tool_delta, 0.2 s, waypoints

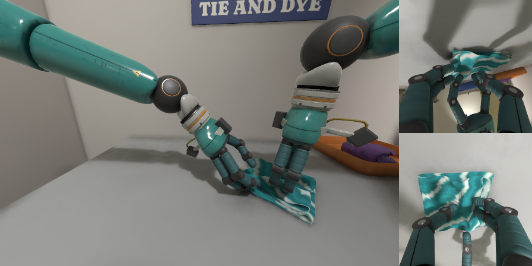R 175 171 238, -8 100 6, -63 0 -77, 28, tips 0 -23 145, 12 22 147, -12 22 147. L 110 166 254, 72 69 -9, 35 -25 90, 41, tips 0 30 145, 12 -28 146, -12 -28 146. Base. Head 6 17. Camera 206, 0 29 96, 100 0 0

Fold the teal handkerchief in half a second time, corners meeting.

R501500507501501500501t500500500i500501500m500500500 L505498505500500500501t500500500i500500500m500500500
